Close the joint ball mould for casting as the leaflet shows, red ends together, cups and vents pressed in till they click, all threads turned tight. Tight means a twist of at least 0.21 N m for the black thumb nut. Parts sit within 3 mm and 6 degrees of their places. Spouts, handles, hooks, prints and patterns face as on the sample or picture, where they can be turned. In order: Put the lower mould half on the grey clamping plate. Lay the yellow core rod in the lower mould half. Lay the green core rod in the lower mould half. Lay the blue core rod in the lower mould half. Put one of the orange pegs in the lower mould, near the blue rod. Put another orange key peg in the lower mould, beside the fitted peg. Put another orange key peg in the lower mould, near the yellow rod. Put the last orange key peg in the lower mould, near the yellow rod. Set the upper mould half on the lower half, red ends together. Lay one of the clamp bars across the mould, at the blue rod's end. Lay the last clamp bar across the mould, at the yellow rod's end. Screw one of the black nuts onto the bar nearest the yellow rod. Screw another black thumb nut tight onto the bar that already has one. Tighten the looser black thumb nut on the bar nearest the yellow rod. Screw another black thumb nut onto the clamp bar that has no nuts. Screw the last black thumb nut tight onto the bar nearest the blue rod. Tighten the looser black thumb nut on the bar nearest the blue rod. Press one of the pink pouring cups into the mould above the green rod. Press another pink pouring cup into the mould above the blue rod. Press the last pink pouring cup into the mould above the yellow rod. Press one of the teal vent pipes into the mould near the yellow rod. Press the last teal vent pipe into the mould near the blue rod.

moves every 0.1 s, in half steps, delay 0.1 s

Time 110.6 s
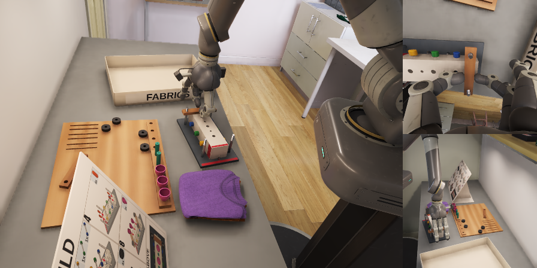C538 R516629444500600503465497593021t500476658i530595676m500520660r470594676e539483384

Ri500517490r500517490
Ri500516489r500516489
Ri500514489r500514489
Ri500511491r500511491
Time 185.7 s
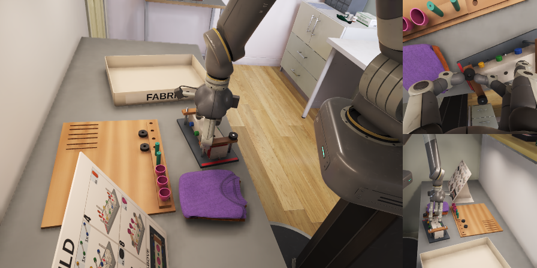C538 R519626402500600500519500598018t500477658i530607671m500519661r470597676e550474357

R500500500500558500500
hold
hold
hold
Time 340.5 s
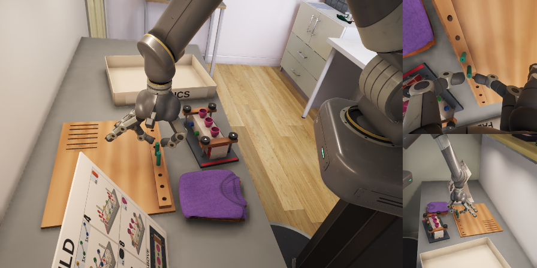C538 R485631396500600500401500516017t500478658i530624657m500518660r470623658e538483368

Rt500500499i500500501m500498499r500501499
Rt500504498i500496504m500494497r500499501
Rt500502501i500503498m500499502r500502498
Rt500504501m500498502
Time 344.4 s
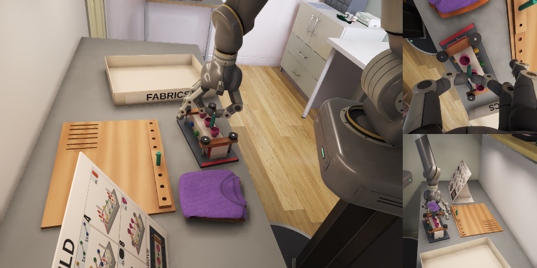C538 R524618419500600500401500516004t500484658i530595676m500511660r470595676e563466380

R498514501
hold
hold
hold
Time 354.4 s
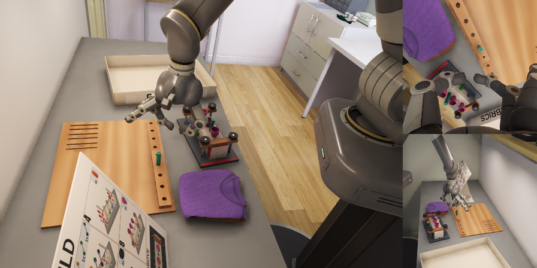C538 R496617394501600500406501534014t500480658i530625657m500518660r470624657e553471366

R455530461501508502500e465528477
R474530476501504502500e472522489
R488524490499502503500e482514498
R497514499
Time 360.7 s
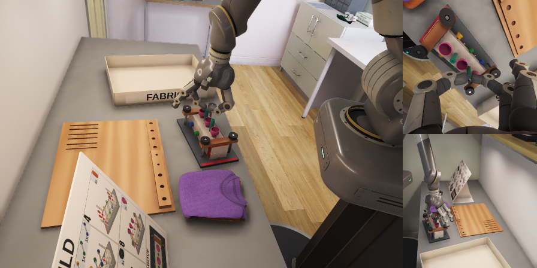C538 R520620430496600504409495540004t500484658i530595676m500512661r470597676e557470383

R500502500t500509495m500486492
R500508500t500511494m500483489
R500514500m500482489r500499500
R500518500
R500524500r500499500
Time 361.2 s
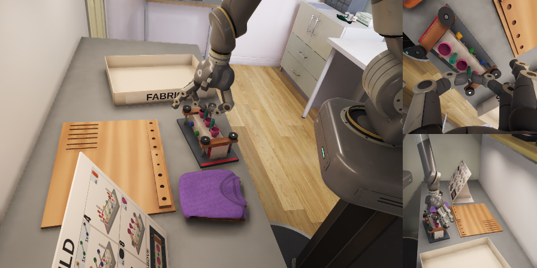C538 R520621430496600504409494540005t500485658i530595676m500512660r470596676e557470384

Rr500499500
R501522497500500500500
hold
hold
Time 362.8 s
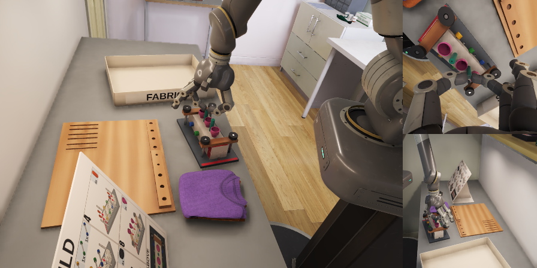C538 R520621430496600504409494540004t500484659i530595676m500512661r470595676e557470384

Rt500495500m500505500
Rt500491500i500511494m500510500r500511494
Rt500484499i500517491m500517499r500517491
Rt500487499i500517490r500517491
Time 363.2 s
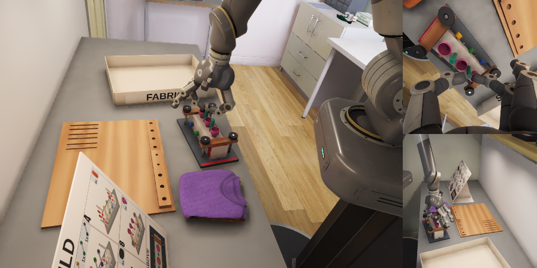C538 R520621430496600504409494540017t500478659i530599674m500518661r470599674e557470384

Ri500516489r500516490
Rt500496500i500513490m500504500r500514489
Ri500511491r500511491
R500498500i500507494
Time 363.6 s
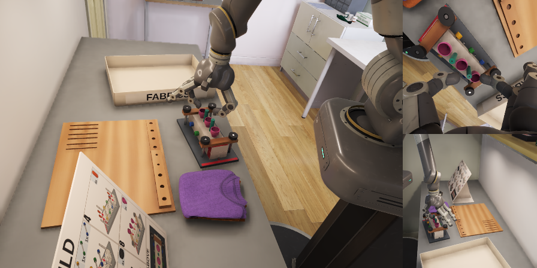C538 R520621430496600504409494540040t500467658i530619662m500530660r470619662e557470384

R500492500i500504497r500504497
R500484500
R500470500
R500450500
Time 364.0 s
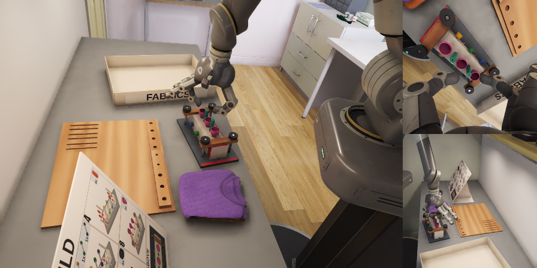C538 R520618430496600504409494540040t500467658i530625657m500530660r470625657e558469383

R500436500
R502432499
R500438500
R498450501
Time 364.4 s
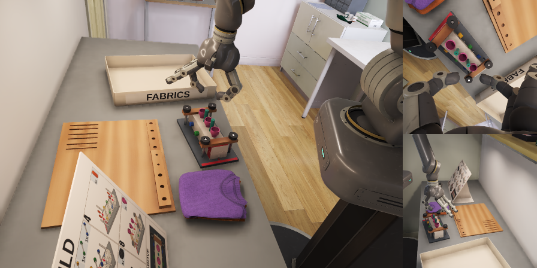C538 R520604430495600504409494540040t500467658i530624657m500530660r470625657e568463379

R500468500
R500486500
hold
hold
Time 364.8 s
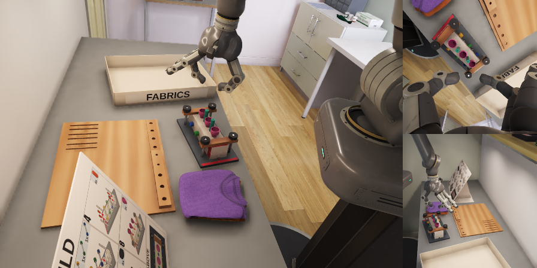C538 R520598430495600504409494540040t500467658i530624657m500530660r470625657e574461377

hold
hold
hold
hold
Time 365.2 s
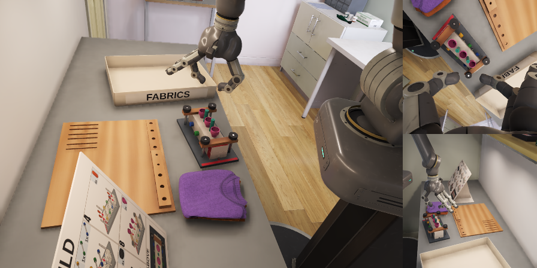C538 R520598430496600504409494540040t500467658i530624657m500530660r470625657e574461377

hold
hold
hold
hold
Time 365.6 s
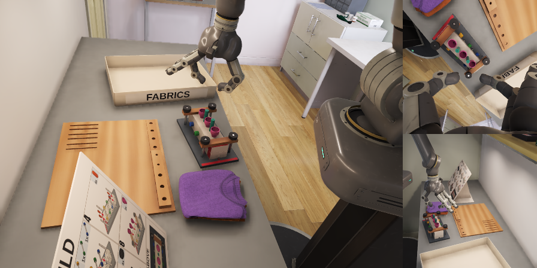C538 R520598430496600504409494540040t500467658i530624657m500530660r470625657e574461377

done
